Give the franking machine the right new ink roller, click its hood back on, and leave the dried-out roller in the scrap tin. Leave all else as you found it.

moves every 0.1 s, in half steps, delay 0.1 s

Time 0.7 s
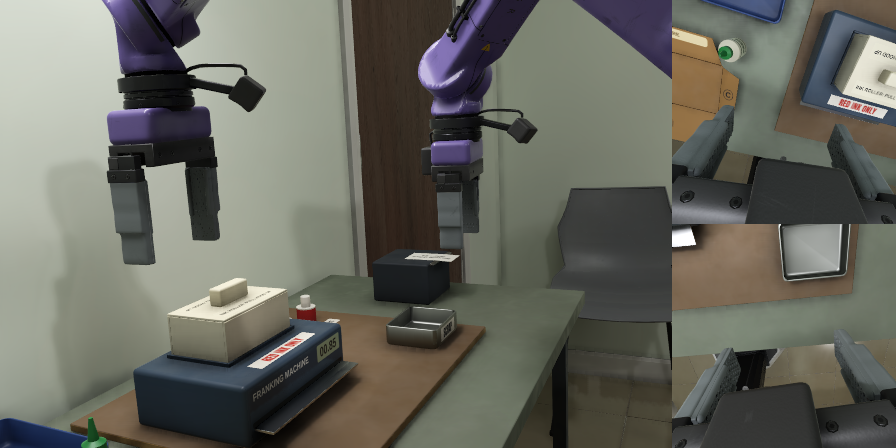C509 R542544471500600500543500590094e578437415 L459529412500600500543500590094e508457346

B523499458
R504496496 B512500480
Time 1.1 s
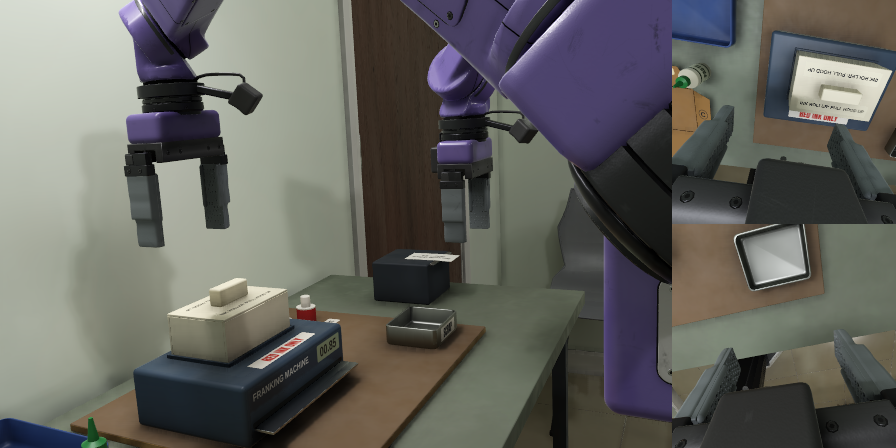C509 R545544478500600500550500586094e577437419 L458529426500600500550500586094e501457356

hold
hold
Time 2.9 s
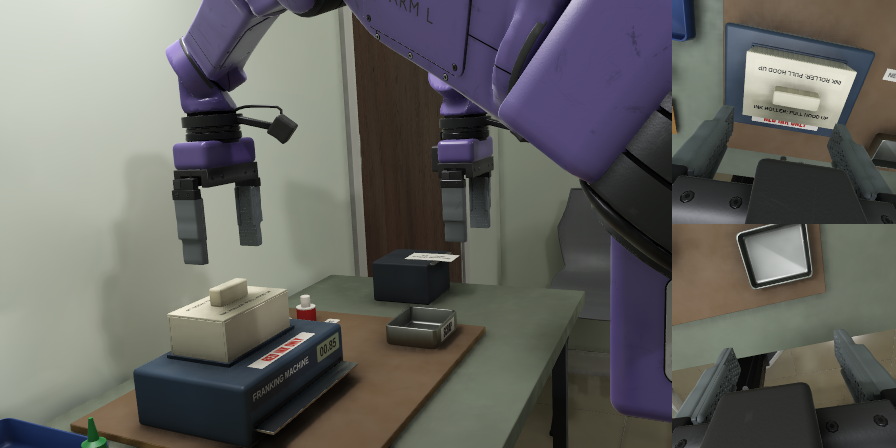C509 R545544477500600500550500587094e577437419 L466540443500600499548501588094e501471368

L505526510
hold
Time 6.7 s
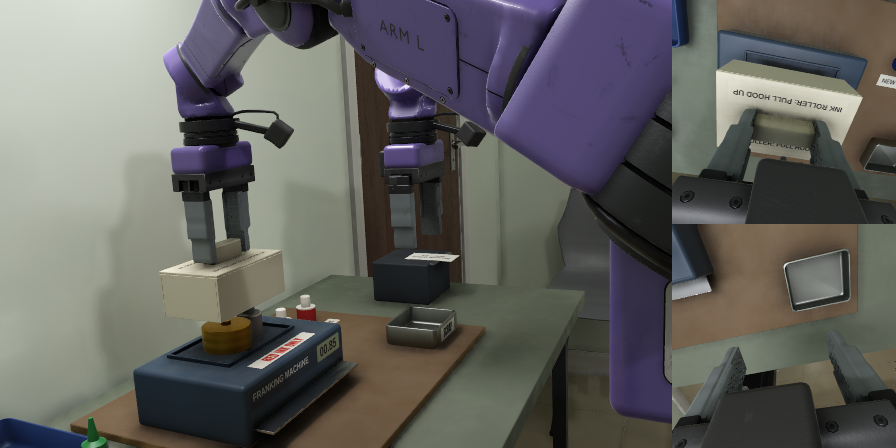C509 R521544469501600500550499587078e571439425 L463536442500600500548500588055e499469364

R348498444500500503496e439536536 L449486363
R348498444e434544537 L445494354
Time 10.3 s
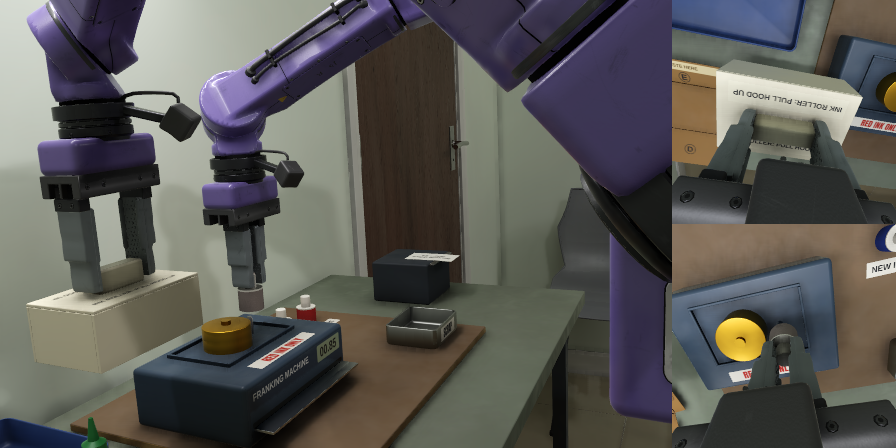C509 R472549455500600500550500587014e547460439 L447534399500600500548500588055e492453332

R606490562
R620500570
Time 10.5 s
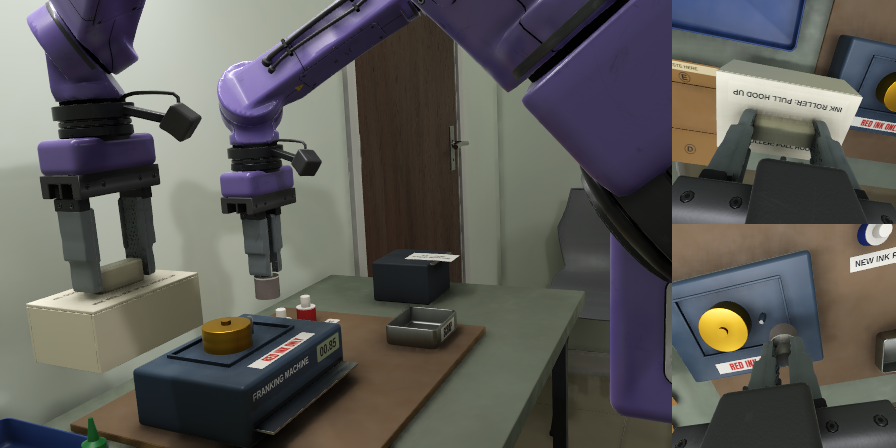C509 R479548459500600500550500587014e552455441 L447534399500600500548500588055e492453332

R626502573
R630504574
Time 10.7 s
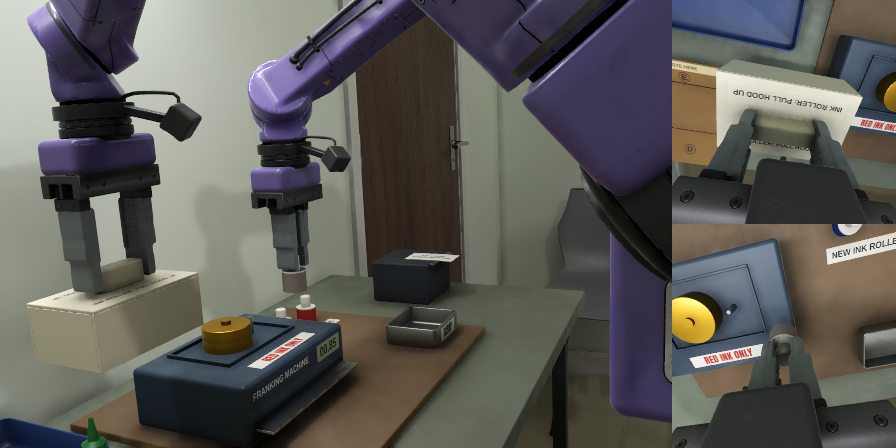C509 R489548465499600500550500587014e558451444 L447534399500600500548500588055e492453332

R629506573
R629510573
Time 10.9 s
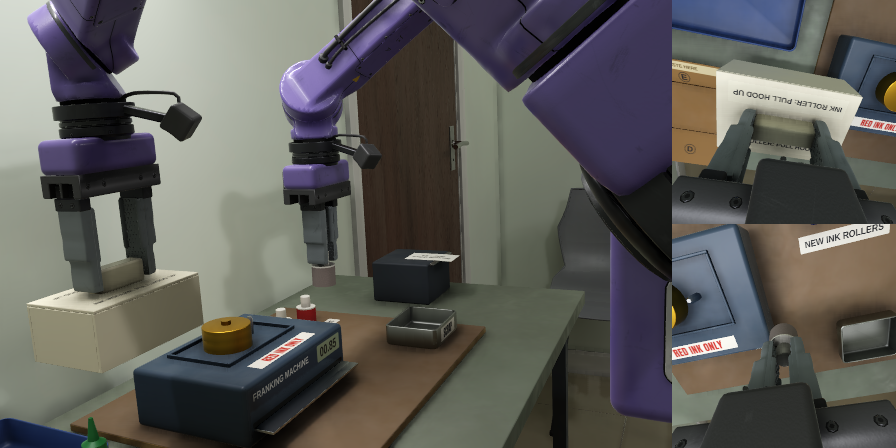C509 R498548471499600500550500587014e565447446 L447534399500600500548500588055e492453332

R628518574
R622534571
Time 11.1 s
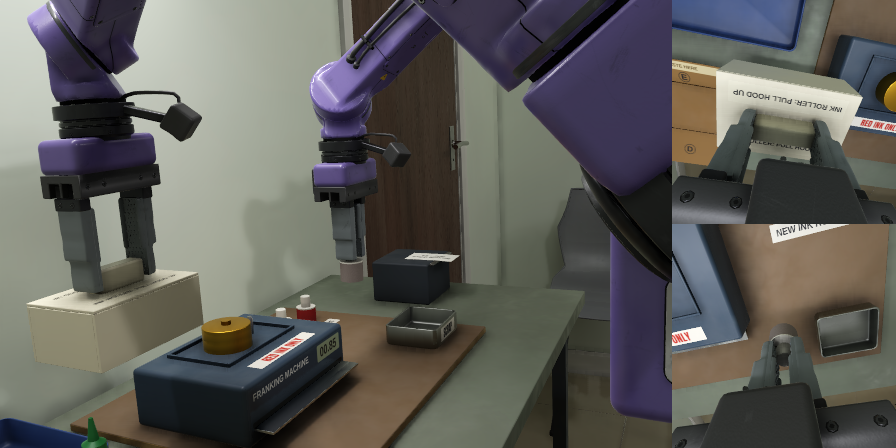C509 R508549476499600500550500587014e570445449 L447534399500600500548500588055e492453332

R616554566
R598568555
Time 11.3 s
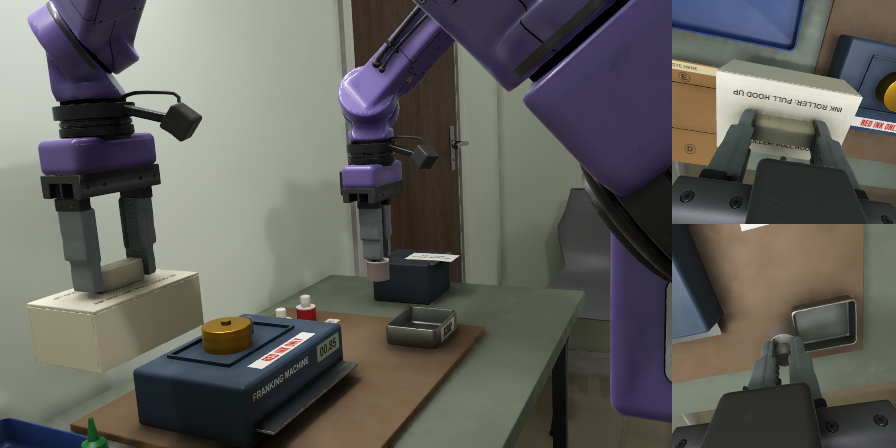C509 R517552482500600500550500587014e575444452 L447534399500600500548500588055e492453332

R578576545
R555566532
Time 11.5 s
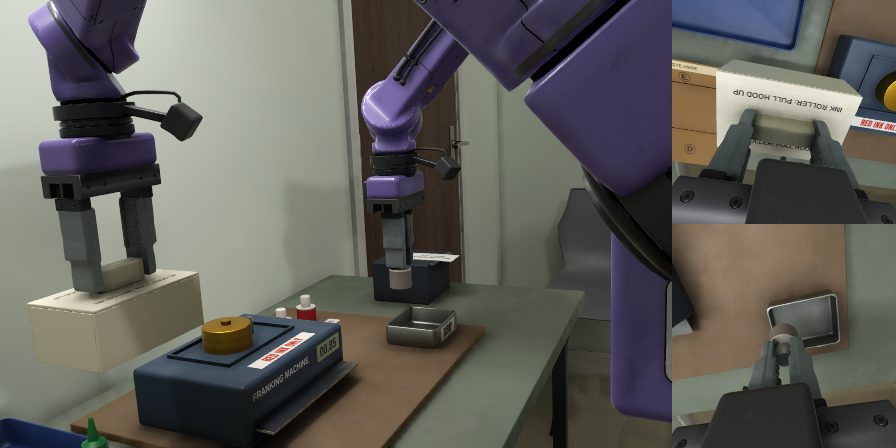C509 R524558486500600500550500587014e576445456 L447534399500600500548500588055e492453332

R536550520
R520528511
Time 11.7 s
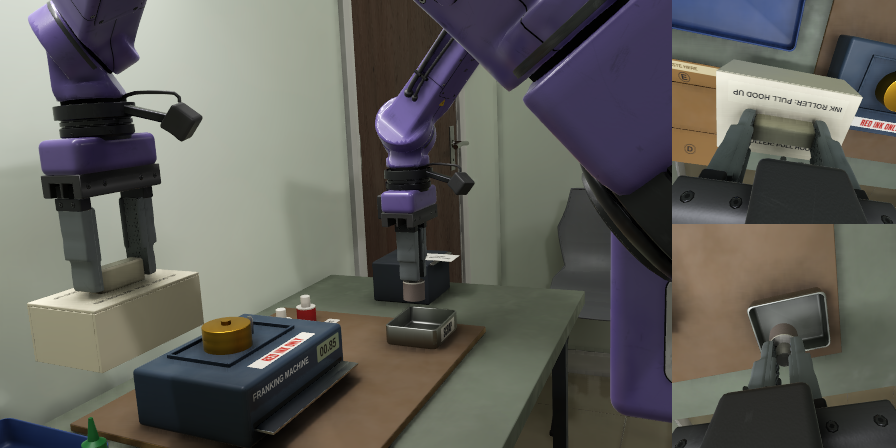C509 R527563488500600500550500587014e576446458 L447534399500600500548500588055e492453332

R510514504
hold
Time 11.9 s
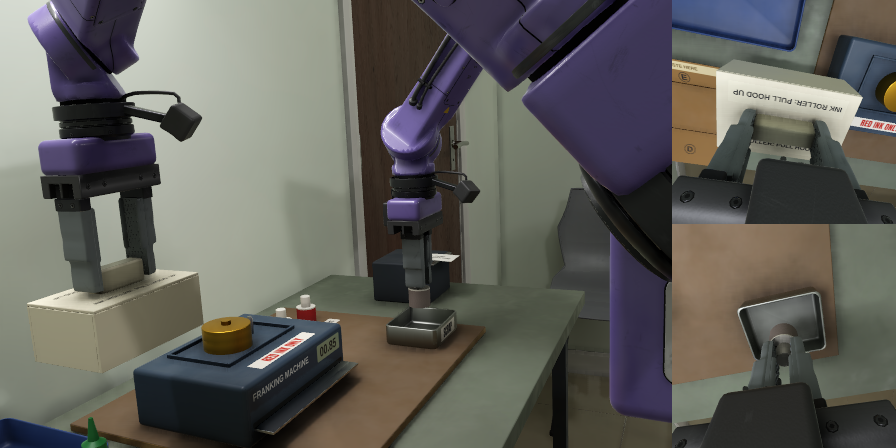C509 R528564488500600500550500587014e576447459 L447534399500600500548500588055e492453332

hold
hold
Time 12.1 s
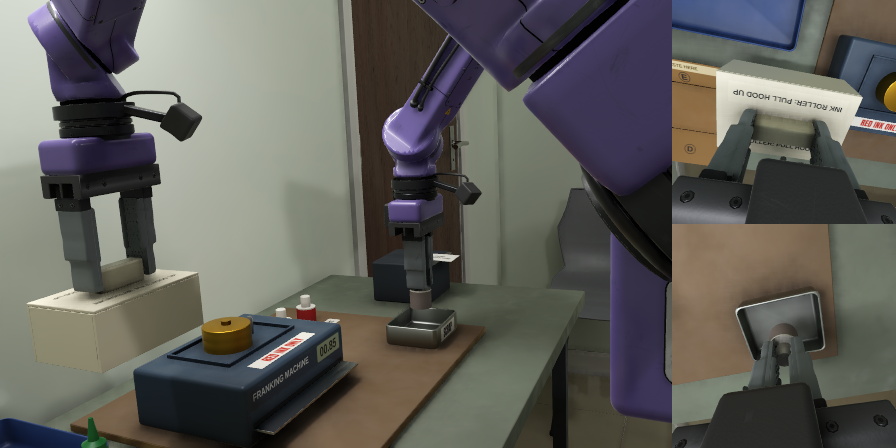C509 R529565488500600500550500587014e576447459 L447534399500600500548500588055e492453332

R500506500
R500516500
R500534500
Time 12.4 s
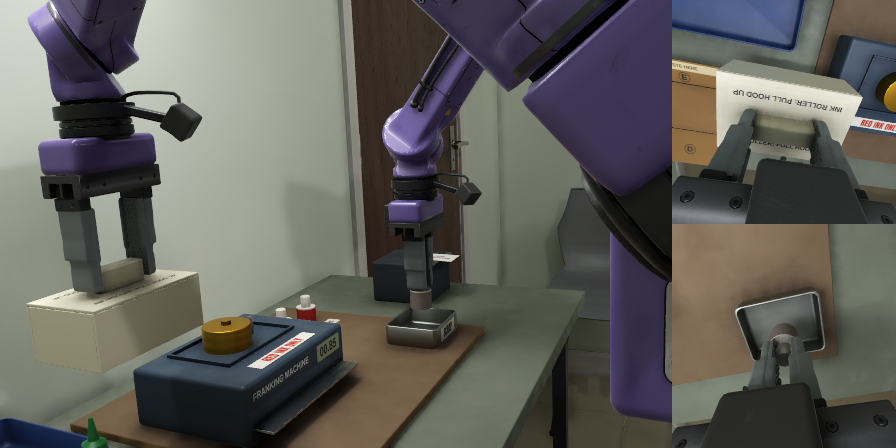C509 R529565489500600500550500587014e575447459 L447534399500600500548500588055e492453332

R500548500
R500552500
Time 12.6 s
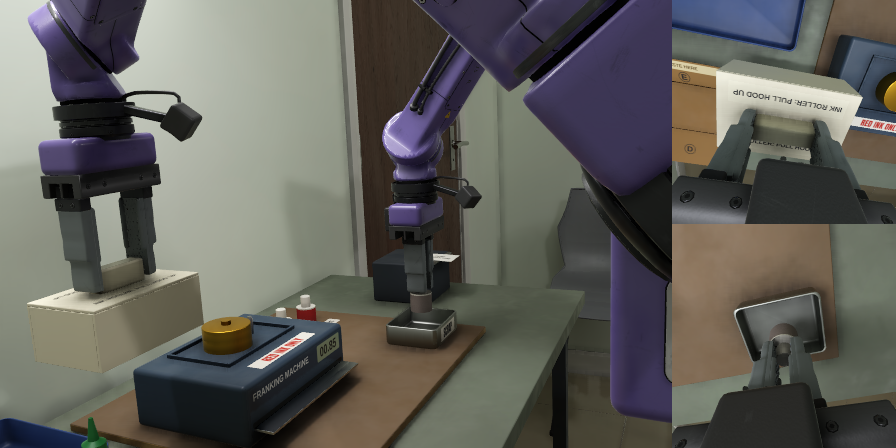C509 R529567489500600500550500587014e574449460 L447534399500600500548500588055e492453332

R500546500
R500532500
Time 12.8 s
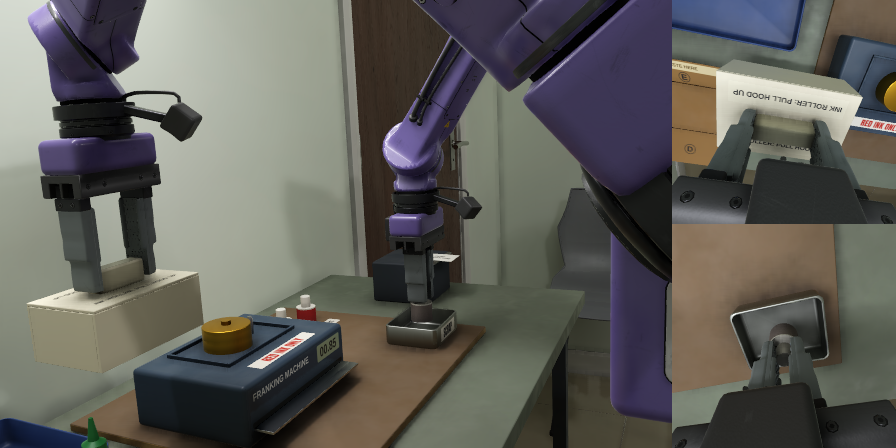C509 R529572489500600500550500587014e572451461 L447534399500600500548500588055e492453332

R500520500500500500525
hold
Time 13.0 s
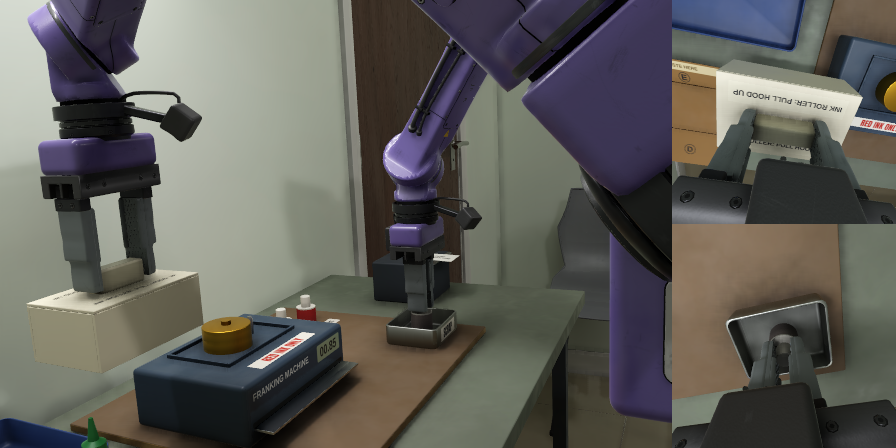C509 R529574489500600500550500587020e571452462 L447534399500600500548500588055e492453332

hold
hold
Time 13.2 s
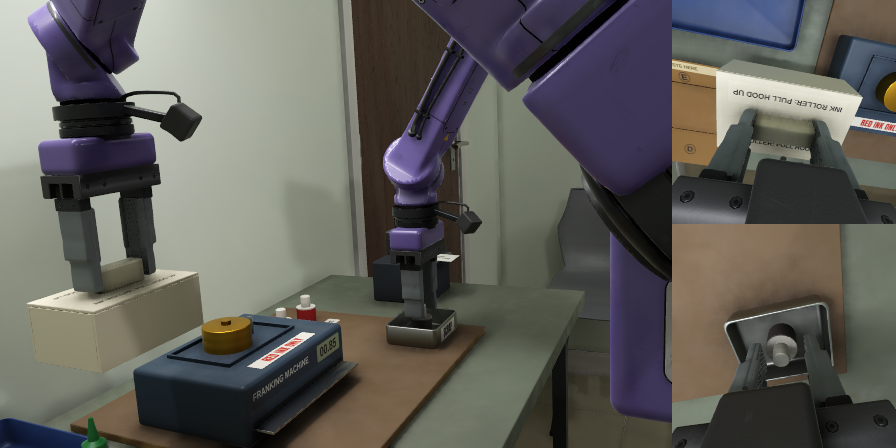C509 R529575489500600500550500587039e570452462 L447534399500600500548500588055e492453332

hold
R501490499
R500476500
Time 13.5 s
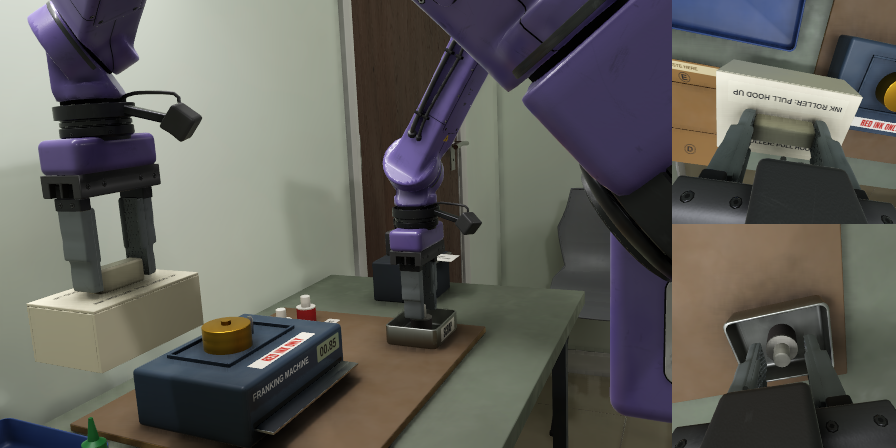C509 R529575489500600500550500587039e570452462 L447534399500600500548500588055e492453332

R497454503e528478490
R488436508500500500503
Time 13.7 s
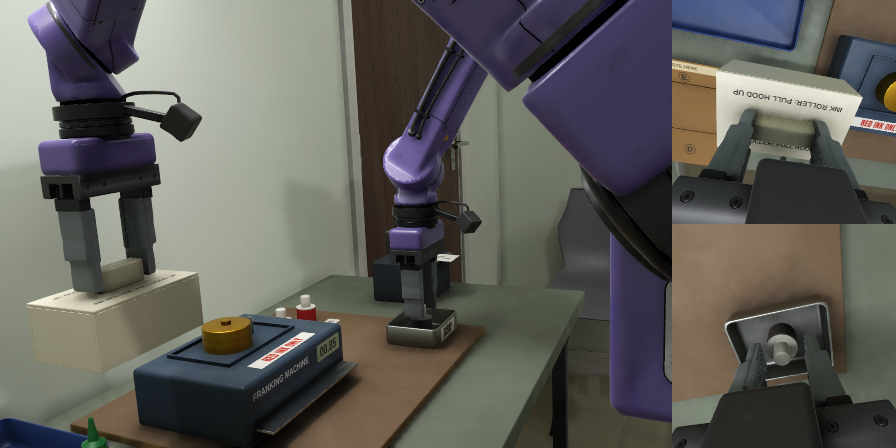C509 R529573489500600500550500587039e572451462 L447534399500600500548500588055e492453332

R464438521
R438450535
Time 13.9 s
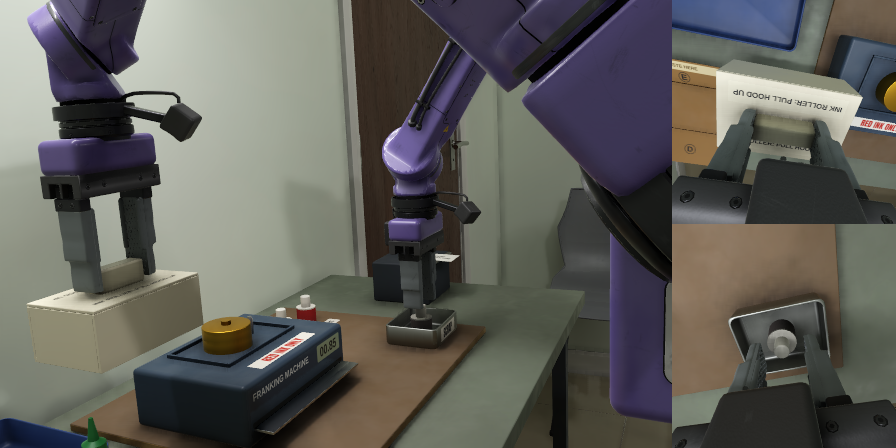C509 R528569489500600500550500587042e574449461 L447534399500600500548500588055e492453332

R412472552500500500500
R391486562
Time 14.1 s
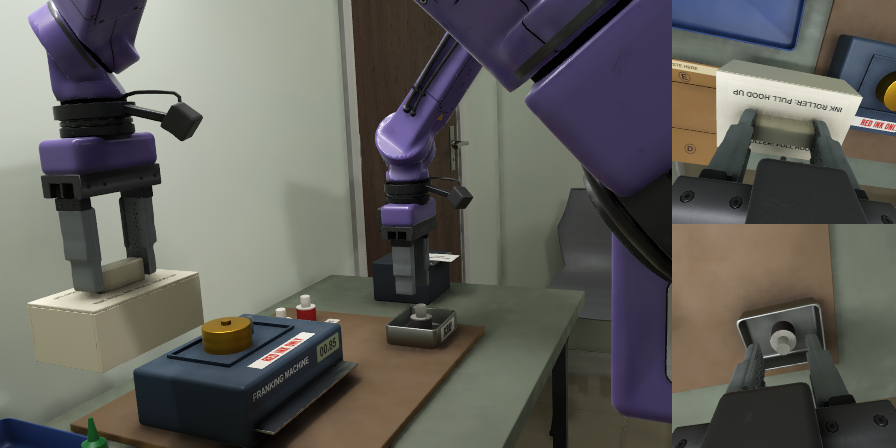C509 R523565492500600500550500587042e572451462 L448534399500600500548500588055e492453332

R381494570
R375498570501500501503
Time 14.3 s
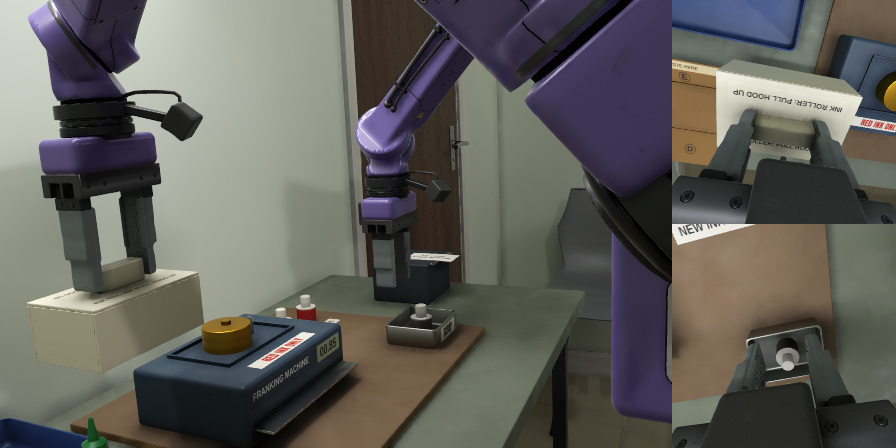C509 R515564497501600500550500587042e567455464 L447534399500600500548500588055e492453332

R374498572
R375500570
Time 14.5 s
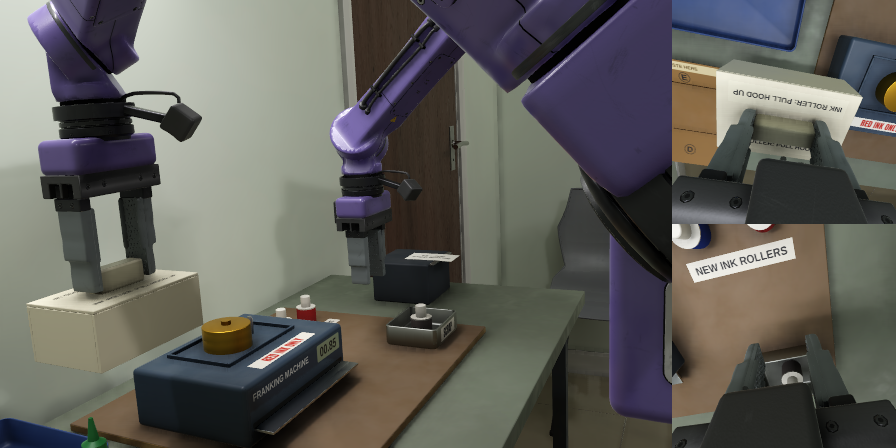C509 R505563502501600500550500587045e562462466 L447534399500600500548500588055e492453332

R384504567
R398508558
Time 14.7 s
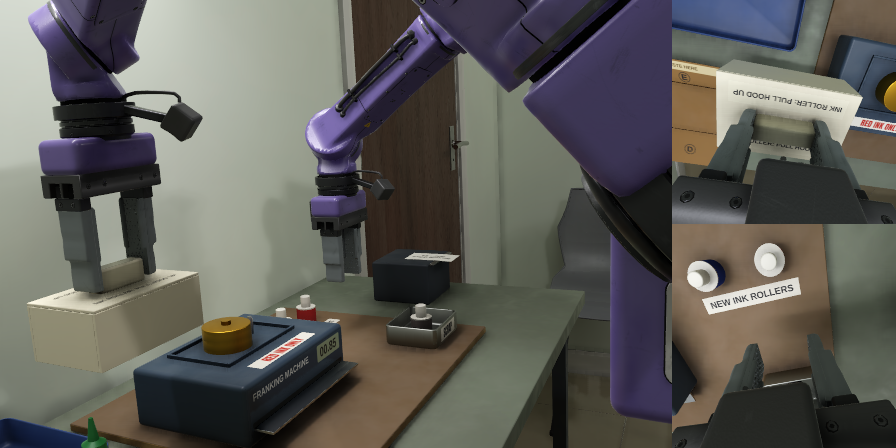C509 R496563507501600500550500586045e556470468 L447534399500600500548500588055e492453332

R427516541
R454520526
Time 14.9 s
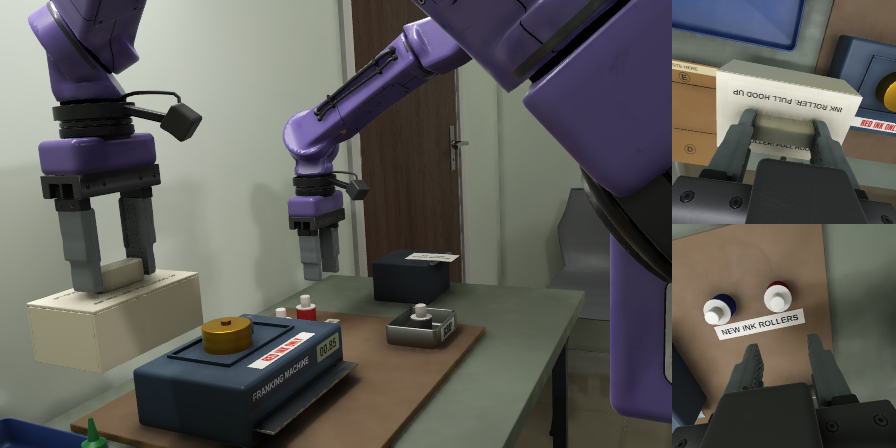C509 R488564512501600500550500587045e552479469 L447534399500600500548500588055e492453332

R478518512
hold
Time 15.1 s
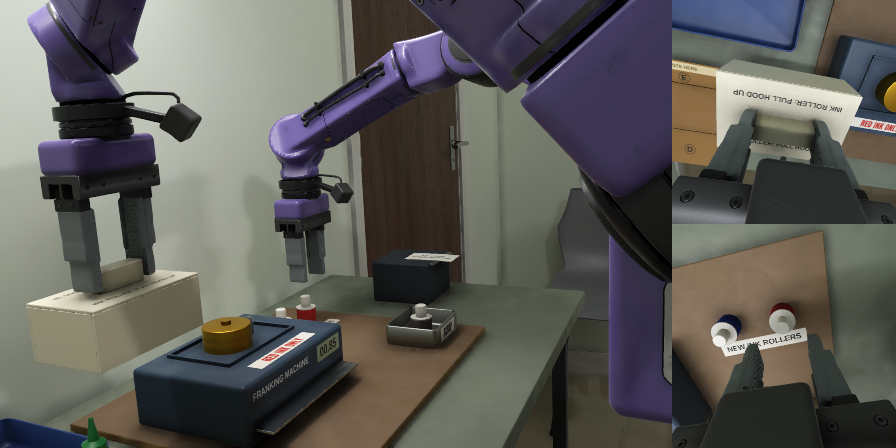C509 R485566514500600500550500587045e550484469 L447534399500600500548500588055e492453332

hold
hold
